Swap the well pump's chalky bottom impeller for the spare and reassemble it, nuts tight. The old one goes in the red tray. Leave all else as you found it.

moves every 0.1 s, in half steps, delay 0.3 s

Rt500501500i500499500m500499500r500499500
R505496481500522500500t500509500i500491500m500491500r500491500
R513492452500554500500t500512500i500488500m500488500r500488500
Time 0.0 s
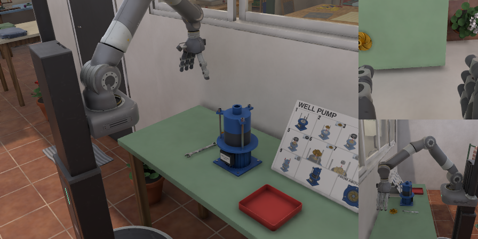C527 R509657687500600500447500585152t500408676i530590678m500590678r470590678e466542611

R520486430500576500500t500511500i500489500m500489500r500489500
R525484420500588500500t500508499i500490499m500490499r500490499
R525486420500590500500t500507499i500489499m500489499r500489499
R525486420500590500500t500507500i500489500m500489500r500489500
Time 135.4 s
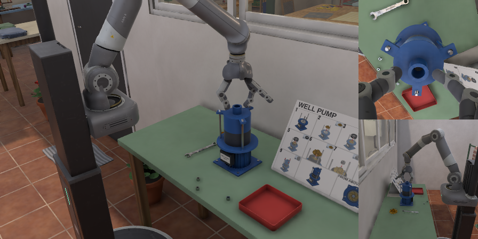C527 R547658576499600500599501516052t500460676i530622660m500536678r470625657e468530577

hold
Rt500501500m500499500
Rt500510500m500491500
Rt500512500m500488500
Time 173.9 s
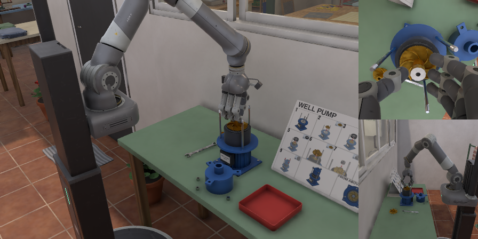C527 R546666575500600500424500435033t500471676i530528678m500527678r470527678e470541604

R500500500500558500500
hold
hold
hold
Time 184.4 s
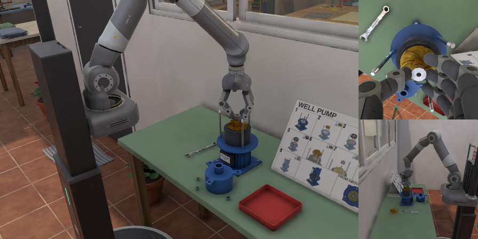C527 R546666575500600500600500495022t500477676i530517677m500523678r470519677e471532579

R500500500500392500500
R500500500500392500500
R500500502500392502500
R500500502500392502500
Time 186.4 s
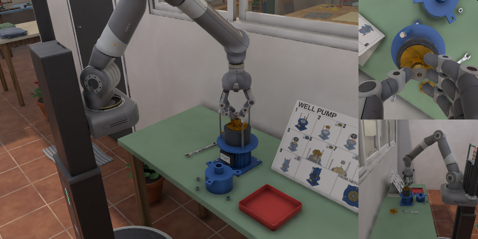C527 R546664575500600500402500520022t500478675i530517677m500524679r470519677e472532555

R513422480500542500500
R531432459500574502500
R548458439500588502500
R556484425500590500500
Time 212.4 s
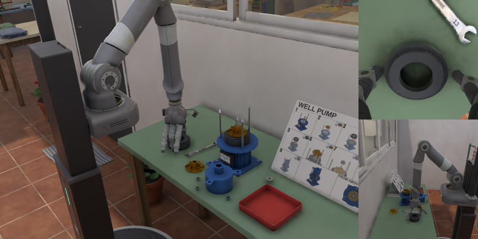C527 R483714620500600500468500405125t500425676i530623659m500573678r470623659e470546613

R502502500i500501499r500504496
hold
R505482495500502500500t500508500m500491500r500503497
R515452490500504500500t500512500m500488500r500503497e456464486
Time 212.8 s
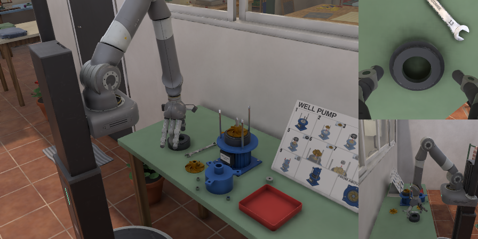C527 R483711620500600500468500405124t500425676i530624657m500573678r470621660e467544613

R527428480500506500500m500488500e440450476
R544420467500508500500t500508500m500488500e443452470
R559424459498508500500m500488500e458460464
R568428454498508500500t500504500m500488500e472470462
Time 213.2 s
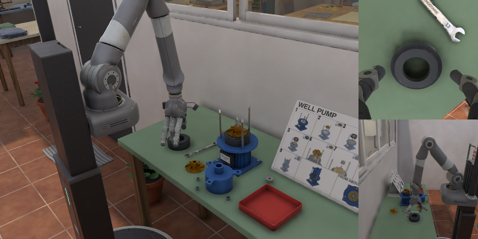C527 R486701617500600501466501406105t500434676i530624657m500563678r470621661e459537610

R572432449498508500500t500506500m500488500e481476464
R572436449498508500500t500509500m500488500e489482467
R574438449498508500500t500510500m500488500e498486470
R575440447500508500500t500509500m500488500e502490473
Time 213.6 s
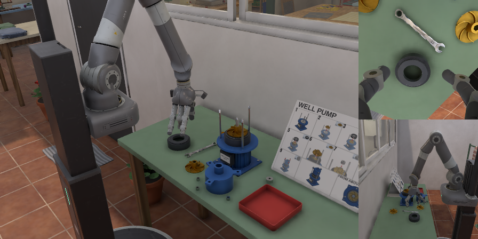C527 R498687609500600501461501408089t500438676i530625657m500551678r470620661e452530601

R577440447500508500500t500509500m500488500e509494477
R575442447498508500500t500511500m500490500
R577444447498508500500t500512500m500495500
R577446447500510500500t500512500m500497500
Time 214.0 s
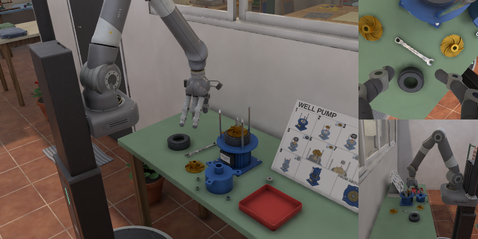C527 R514673598500600501455501411066t500448676i530625657m500537678r470620661e452527594

R579448444500510500500t500512500m500498500
R579452444500508500500t500501500
R572466451500506500500t500504499i500498502m500491498r500503498
R557490460498506500500t500506499i500500501m500499500r500504496
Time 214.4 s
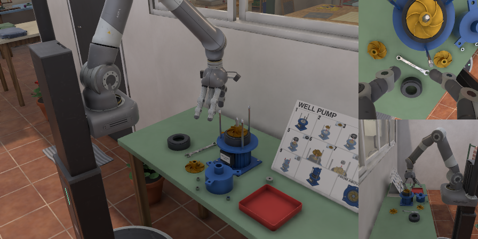C527 R533659584500600500448500414045t500461676i530625657m500530678r470620661e457528591

R537504475i500499502m500495499r500503497
R515506490t500503500i500501500m500504501r500503497
Rt500501500m500499500r500501499
Rt500501501m500504501r500501499
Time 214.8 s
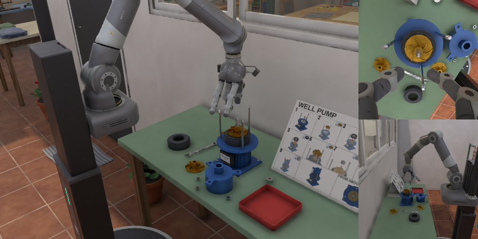C527 R546655575499600500445499417035t500467676i530625657m500525677r470623658e465532591

Rt500502500
R500518500
R500548500t500501500
R500572502
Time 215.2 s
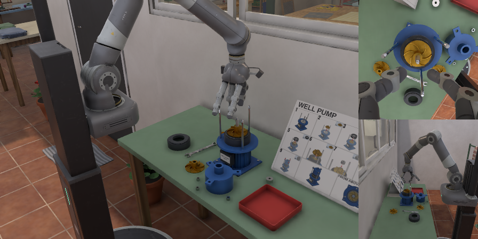C527 R546655575500600500445500417036t500468676i530624657m500527678r470624657e465532591

R502582500
R500574498
R498560500502502498500
R498540500
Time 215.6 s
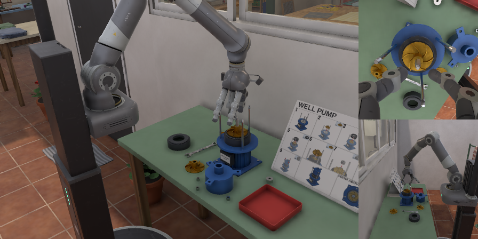C527 R546669575499600500445499416036t500469676i530625657m500529678r470625657e473537594

R500518500
hold
hold
Rt500504500m500496500
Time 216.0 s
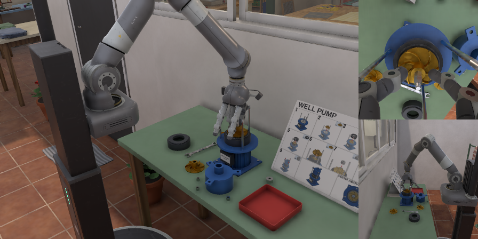C527 R546679575500600500444500417036t500469676i530625657m500529678r470625657e477541594

Rt500512500m500488500
Rt500504499i500499501m500494498r500499501
Rt500509498i500495505m500487496r500494505
Rt500512496i500493506m500482493r500493506
Ri500492507m500483494r500492506
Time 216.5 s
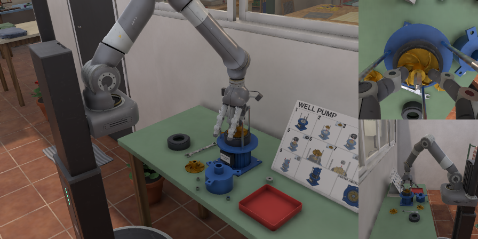C527 R546679575500600500444500417025t500475676i530625657m500523678r470625657e477541594

Ri500490507m500485495r500492506
Ri500493505r500492506
Ri500494504r500492505
R500496500i500492505r500492505
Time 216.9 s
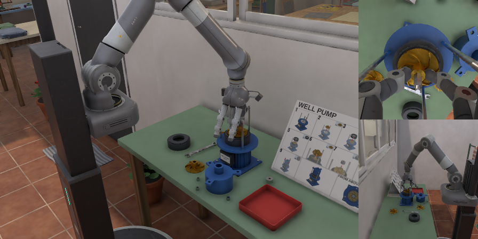C527 R546679575500600500444500417020t500477675i530616665m500520677r470617663e477541594

R500484500r500492505
R500468500i500494504r500492505
R500452498i500495502m500484494r500492505
R500444498r500491504
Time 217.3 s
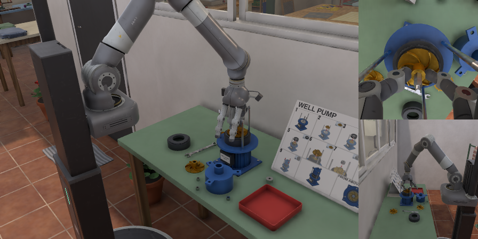C527 R546678575500600500444500417020t500477675i530607670m500521677r470608669e477541594

R500442500
R500440500i500496502r500495502
R500430500i500494503
R498420502
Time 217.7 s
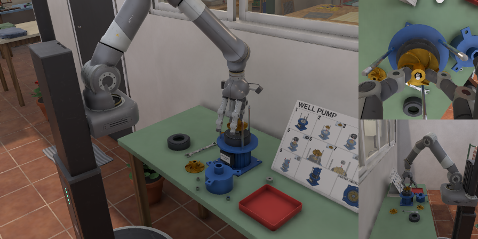C527 R546668575500600500444501417020t500477675i530600674m500520677r470598675e471536593

R490416518
R479424537
R466464561
R457506579
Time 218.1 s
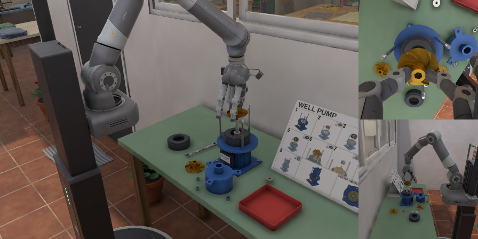C527 R546652576501600500444501417020t500477675i530595676m500520677r470595676e461529590

R456536585
R457548581
R458556575
R460558574
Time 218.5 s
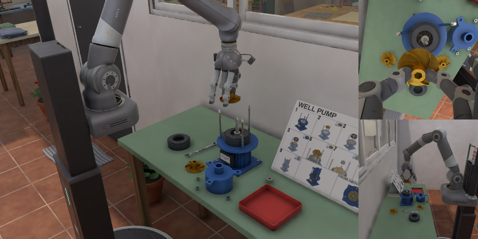C527 R538647590500600500444500417020t500477675i530595676m500520677r470595676e453527593

R460560572
R460562570500496500500
R462564570500486500500
R463566568500474500500
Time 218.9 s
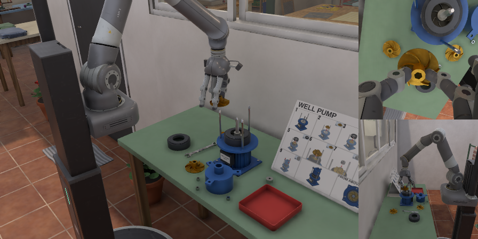C527 R528662609500600500444500417020t500477675i530595677m500520677r470595676e452530601

R463566566502466500500
R463566566502462500500
R465566566502460500500e520528529
R467570565502460500500e523532531
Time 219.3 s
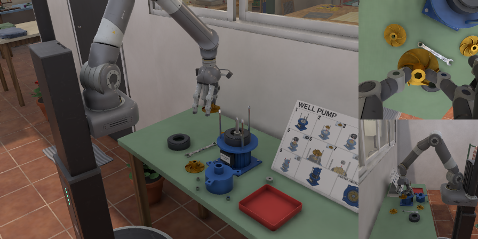C527 R520677624500600499460499409020t500477675i530595677m500520677r470595676e454535610

R468572561502462500500e523538535
R466574557502462500500e523542537
R471578551502462500500e527546536
R476578544502464498500e529550534
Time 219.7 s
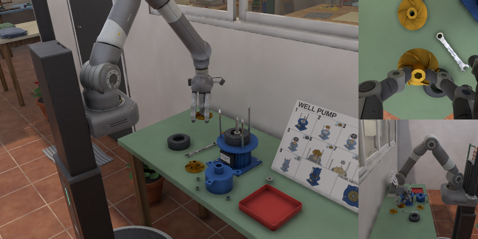C527 R513691637500600500485500401020t500477675i530595677m500520677r470595676e459543618

R486568528502470498500e529544522
R494552513502478500500
R498536502
R500524500
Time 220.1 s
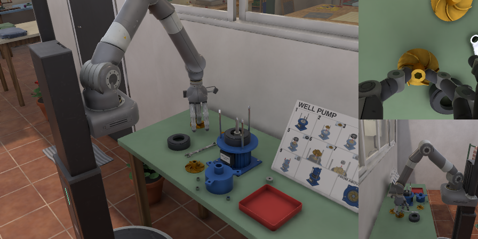C527 R507708647500600500513500401020t500477675i530595677m500520677r470595676e465554626

R500512500500500500500
hold
hold
hold
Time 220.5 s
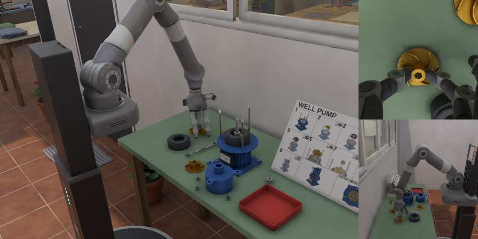C527 R507716648500600500520500402020t500477675i530595677m500520677r470595676e468558628

Rt500505498m500492498
Rt500501500m500499500
Rt500498500m500501500
Rt500497500m500503500
Rt500496500m500504500
Rt500491500i500509496m500508500r500509496
Rt500484500i500517491m500516500r500519490
Rt500477500i500521487m500523500r500520489
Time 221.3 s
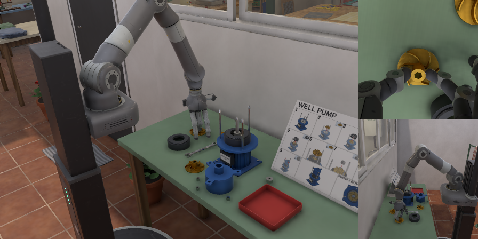C527 R507716648500600500520500402025t500475676i530595677m500523678r470595676e468558628

Rt500473500i500519487m500527500r500516489
Rt500471500i500513490m500529500r500512491
Rt500472500i500509492m500528500r500509492
Rt500479500i500505495m500519500r500507494
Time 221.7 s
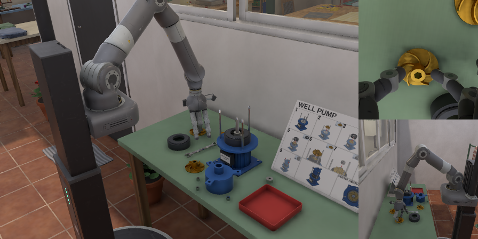C527 R507716648500600500520500402059t500458676i530612667m500541678r470613667e468558628

Ri500504497
Rr500505496
hold
hold
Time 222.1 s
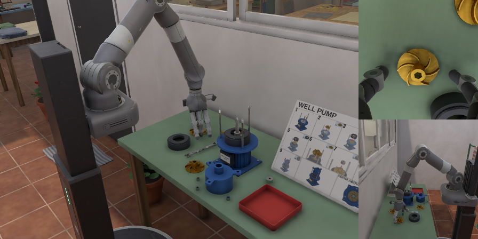C527 R507716648500600500520500402120t500428676i530624657m500571678r470620661e468558628

Rr500501499
hold
hold
hold
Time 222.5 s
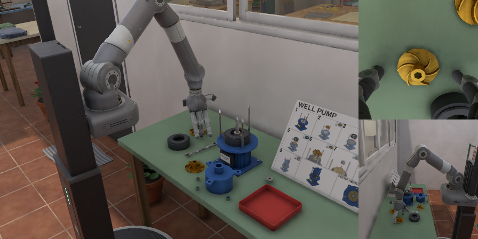C527 R507716648500600500520500402123t500426676i530624657m500572678r470625657e468558628

R500482500
R500452498500504500500
R503424492500512500500
R510408482500520500500
R516406469500526500500
R524410456500530500500
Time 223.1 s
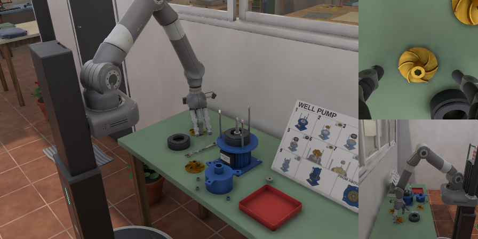C527 R507709648500600500517500402123t500426676i530624657m500572678r470625657e464551625

R531418445498530500500
R535424436498530502500
R537430432498528502500
R540434428498528500500
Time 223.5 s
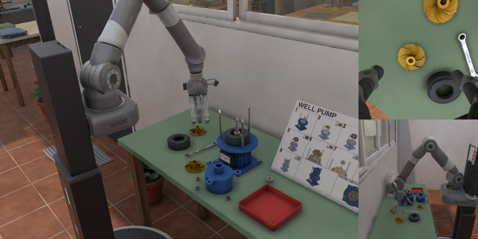C527 R512687639501600501494501400123t500426676i530624658m500572678r470625657e455539616

R542438423498530500500
R542442423500530500500
R543446421500528500500
R543448419498530502500
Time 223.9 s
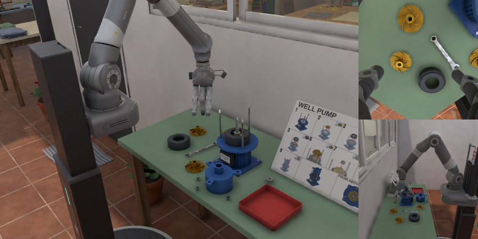C527 R520672623501600500472500404123t500426676i530624658m500572678r470625657e453532606

R543450419498528502500e507488467
R545452419500524500500
R545454417500518500500
R547458417
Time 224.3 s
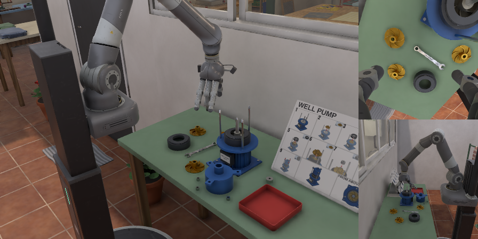C527 R528662608500600500454500411123t500426676i530624658m500572678r470625657e453529598

R547468417498502500500
R548480412
R540500426
R525528452
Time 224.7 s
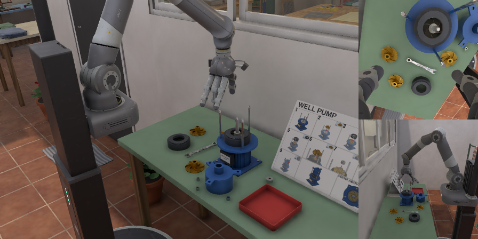C527 R538652589500600501445501417123t500426676i530624658m500572678r470625657e457528592

R513536476
R505520491
hold
hold
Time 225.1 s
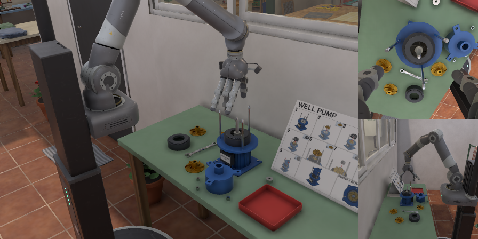C527 R546654575500600500445500417123t500426676i530624658m500572678r470625657e465531590

hold
R500534502
R500568502
R500584502
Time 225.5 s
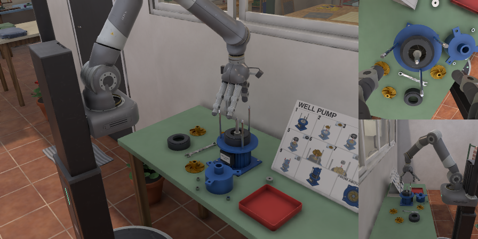C527 R546655575500600500445500417123t500426676i530624658m500572678r470625657e465532590

R500584500
R498584498
R500582498
R500570500
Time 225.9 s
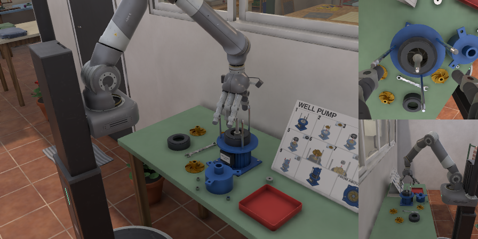C527 R546670575499600500445500417123t500426676i530624658m500572678r470625657e474538594

R500554502
R498528500
R498508500
hold
